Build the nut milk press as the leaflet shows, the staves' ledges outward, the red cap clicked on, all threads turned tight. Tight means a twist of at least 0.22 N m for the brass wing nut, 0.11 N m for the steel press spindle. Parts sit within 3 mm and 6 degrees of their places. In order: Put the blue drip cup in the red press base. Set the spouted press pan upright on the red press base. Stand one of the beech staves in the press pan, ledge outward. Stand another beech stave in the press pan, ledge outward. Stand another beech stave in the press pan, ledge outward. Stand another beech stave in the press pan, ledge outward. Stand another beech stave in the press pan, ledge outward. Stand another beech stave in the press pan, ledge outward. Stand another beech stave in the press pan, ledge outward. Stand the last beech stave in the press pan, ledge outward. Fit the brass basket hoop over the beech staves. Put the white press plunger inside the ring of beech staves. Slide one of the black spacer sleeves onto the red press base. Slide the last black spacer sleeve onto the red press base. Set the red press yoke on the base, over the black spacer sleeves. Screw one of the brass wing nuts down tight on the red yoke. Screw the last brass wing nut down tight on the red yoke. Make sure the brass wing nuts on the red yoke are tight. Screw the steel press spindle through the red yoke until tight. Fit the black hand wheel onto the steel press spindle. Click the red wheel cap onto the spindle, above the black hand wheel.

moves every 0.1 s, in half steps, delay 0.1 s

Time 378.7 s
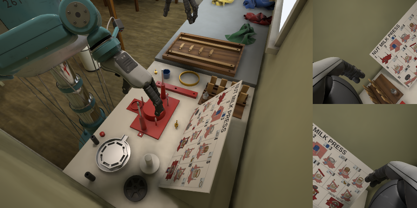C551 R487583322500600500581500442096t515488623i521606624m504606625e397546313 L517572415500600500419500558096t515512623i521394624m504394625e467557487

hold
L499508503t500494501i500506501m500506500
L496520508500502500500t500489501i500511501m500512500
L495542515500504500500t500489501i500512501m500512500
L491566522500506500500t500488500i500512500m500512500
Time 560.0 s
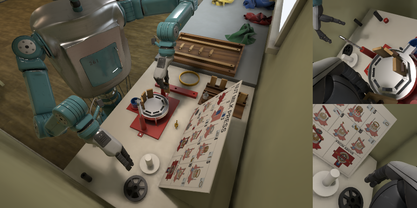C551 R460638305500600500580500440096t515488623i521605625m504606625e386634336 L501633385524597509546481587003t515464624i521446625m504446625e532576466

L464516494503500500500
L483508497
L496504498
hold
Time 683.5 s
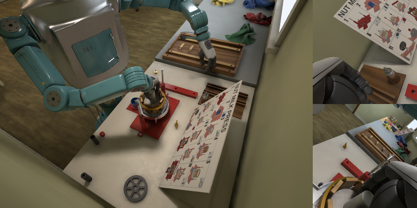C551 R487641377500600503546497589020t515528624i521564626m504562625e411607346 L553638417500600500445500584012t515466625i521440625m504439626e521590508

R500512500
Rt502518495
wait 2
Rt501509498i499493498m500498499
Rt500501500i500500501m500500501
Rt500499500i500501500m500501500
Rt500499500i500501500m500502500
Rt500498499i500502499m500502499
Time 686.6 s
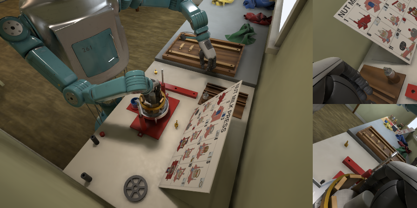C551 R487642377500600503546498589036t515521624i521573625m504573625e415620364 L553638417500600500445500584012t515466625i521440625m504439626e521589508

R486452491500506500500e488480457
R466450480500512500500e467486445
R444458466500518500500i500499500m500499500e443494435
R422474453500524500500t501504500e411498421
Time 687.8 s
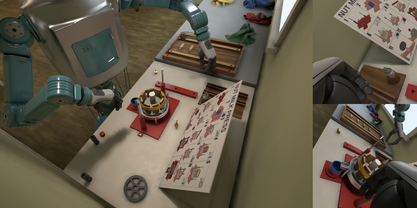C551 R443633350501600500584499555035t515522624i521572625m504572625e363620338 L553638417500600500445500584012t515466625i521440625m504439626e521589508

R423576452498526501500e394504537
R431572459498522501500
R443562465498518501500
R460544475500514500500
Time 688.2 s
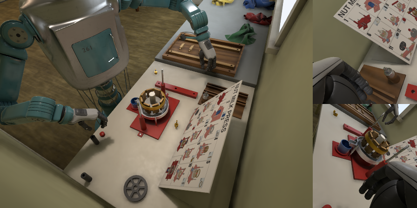C551 R426648339500600500593500538035t515522624i521572625m504572625e339620345 L553638417500600500445500584012t515466625i521440625m504439626e521590508

R474528484500508500500
R487514492500504503500
hold
R500500500500500500500
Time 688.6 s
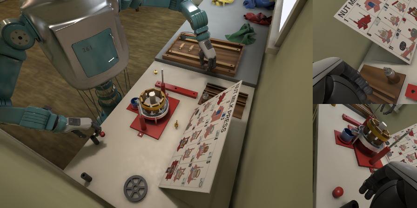C551 R420655336500600500595500531035t515522624i521572625m504572625e332619349 L553638417500600500445500584012t515466625i521440625m504439626e521589508

hold
hold
R501506502
R501512502
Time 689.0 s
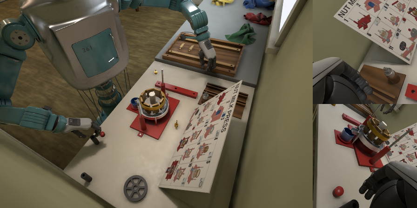C551 R420655335500600500595500531035t515522624i521572625m504572625e332619349 L553638417500600500445500584012t515466625i521440625m504439626e521589508

R501522502
R500528500
R500530500
R500528500
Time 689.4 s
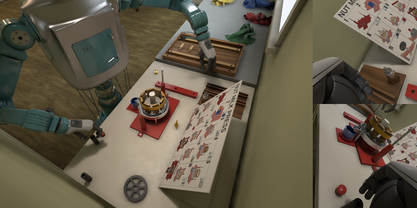C551 R420659336500600500595500531035t515522624i521572625m504572625e332620350 L553638417500600500445500584012t515466625i521440625m504439626e521590508

R501520502
R500512500
hold
hold
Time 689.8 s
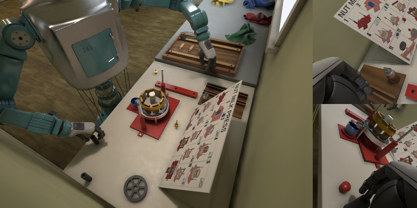C551 R420663336500600500595500531035t515522624i521572625m504572625e332621351 L553638417500600500445500584012t515466625i521440625m504439626e521590508

Rt500502500i500499500m500497500
Rt500508500i500493500m500491500
Rt500511500i500489500m500488500
Rt500511500i500489500m500489499
Rt500508500i500496500m500494499
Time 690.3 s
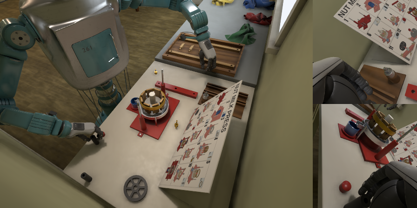C551 R420663336500600500595500531022t515528624i521566625m504564626e332621351 L553638417500600500445500584012t515466625i521440625m504439626e521590508

Rt500499500i499500500m500499500
Rt500504498i499498499m500498499
Rt501509497i499494498m500496498
Rt501508497m500497498
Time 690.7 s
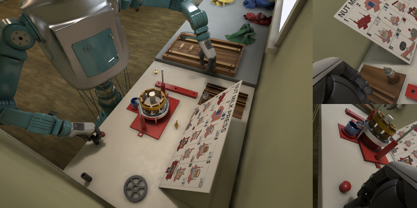C551 R420663336500600500595500531017t515530625i521563625m504561626e332621351 L553638417500600500445500584012t515466625i521440625m504439626e521589508

Rt500508498m500496499
hold
Rt500508498i500494499
Rt500509498
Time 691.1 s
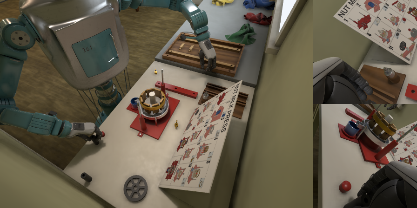C551 R420663336500600500595500531015t515531624i521562625m504560626e332621351 L553638417500600500445500584012t515466625i521440625m504439626e521590508

Ri500494498e504508505
Re513524518
Rt500510497m500496498e522538531
Re530544538
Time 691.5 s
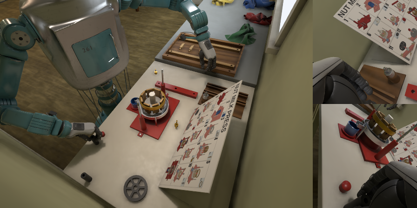C551 R420663336500600500595500531015t515531624i521561625m504560626e333624353 L553638417500600500445500584012t515466625i521440625m504439626e521590508

R502500499e534544540
Rt501511497i500494498e534538537
R500500500
Ri500493498
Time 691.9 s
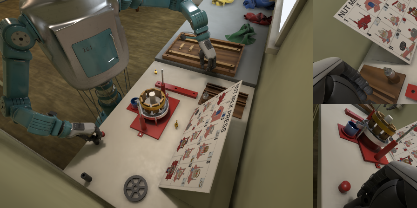C551 R420663336500600500595500531014t515531624i521561625m504559625e340632361 L553637417500600500445500584012t515466625i521440625m504439626e521590508

hold
hold
R501494502t500512497
R504484505
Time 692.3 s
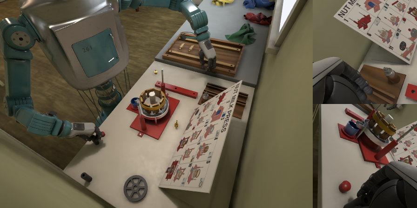C551 R420663336500600500595500531014t515531624i521561625m504560625e341633362 L553638417500600500445500584012t515466625i521440625m504439626e521590508

R511466509500498500500e514502492
R521448515
R533426525500496500500
R543410536500494500500
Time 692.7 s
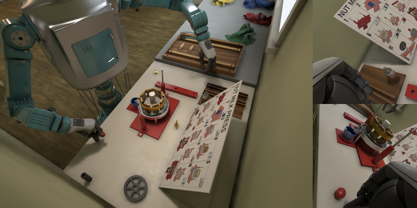C551 R423657338500600500595500532014t515531624i522561625m504560625e343633360 L553638417500600500445500584012t515466625i521440625m504439626e521590508

R548400539500492500500
R550396543500492500500e569470438
R553396543500492500500e564446424
R552396544502492499500e561428417
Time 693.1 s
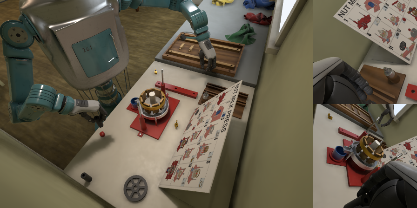C551 R432636346500600499593500536014t515531624i522561625m504560625e356629349 L553638417500600500445500584012t515466625i521440625m504439626e521590508

R552398544503492500500e566420423
R554404545503492500500e580424443
R563420550502492499500e586430462
R571438557502490499500e593446482
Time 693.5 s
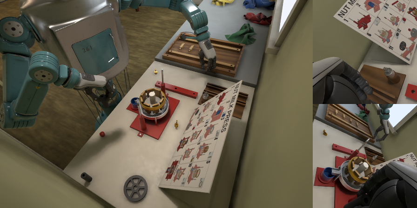C551 R444614355499600499591501542014t515532624i522561625m504560625e371613333 L553637417500600500445500584012t515466625i521440625m504439626e521589508

R580460566502488499500e602466505
R587480573502488499500e605480523
R594492575500488497500e602486535
R595498577500486497500e595480540
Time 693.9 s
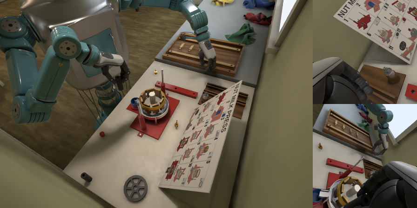C551 R460605369499600500587501549014t515532624i522561625m504560625e393604333 L553638417500600500445500584012t515466625i521440625m504439626e521590508

R597500580500486497500e580456529
R596500579500486497500e573442526
R594502575500488497500e574454541
R590508573502488499500e574470555
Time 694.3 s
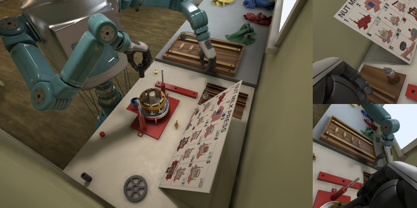C551 R481605386499600500582501558014t515532624i522561625m504560625e411595340 L553637417500600500445500584012t515466625i521440625m504439626e521589508

R577512563502488499500e557470545
R558516547500492497500e538466529
R537518528500496497500e518476514
R519516513e506490505
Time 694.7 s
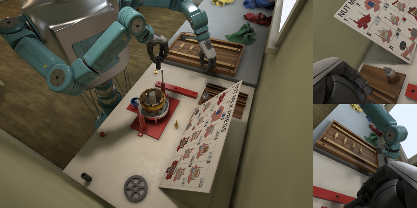C551 R497607399499600499577501564014t515532624i522561625m504560625e424588350 L554638417500600500445500584012t515466625i521440625m504439626e521590508

R508510504500498497500e500498500
hold
hold
hold
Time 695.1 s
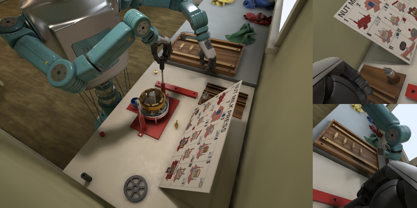C551 R499609401500600499576500565014t515532624i522561625m504560625e425586350 L553638417500600500445500584012t515466625i521440625m504439626e521589508

R500502500
R500502500502500499500e498494494
R499504498e495492489
R500502497502500499500e495490489
R500504497e495494494
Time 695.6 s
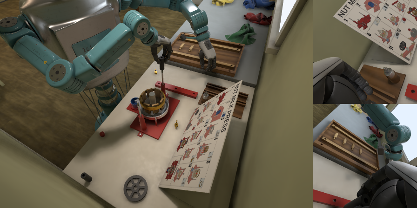C551 R499610401501600500576499565014t515532624i522561625m504560625e424586349 L553638417500600500445500584012t515466625i521440625m504439626e521590508

R500504500t502512497m501495498
R500506500
R500510500
R500510500
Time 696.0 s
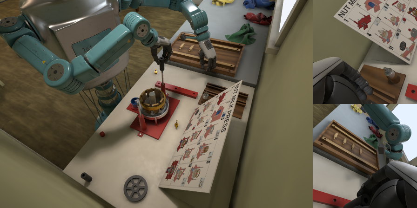C551 R499611401501600501576499565014t515532624i522561625m504560625e424585348 L553638417500600500445500584012t515466625i521440625m504439626e521589508

R500506500
R500504500
hold
hold
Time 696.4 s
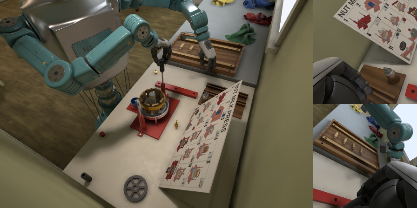C551 R499612401501600501576499565014t516532624i522561625m505560625e423586348 L553638417500600500445500584012t515466625i521440625m504439626e521590508

hold
R500510500
R500524500
R500544500
R500560500
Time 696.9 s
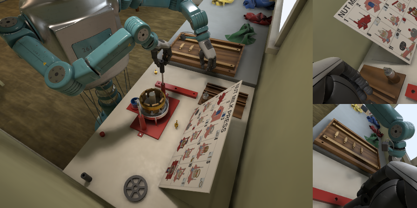C551 R499615401501600501576499565014t516532624i522561625m505560625e423587348 L553638417500600500445500584012t515466625i521440625m504439626e521589508

R500568500
R499566498
R500556500
R500544500
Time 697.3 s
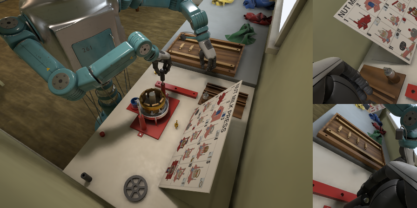C551 R499628401501600501576499565014t516531624i522561625m505560625e421595349 L553638417500600500445500584012t515466625i521440625m504439626e521590508

R500526500
R500514500
hold
hold
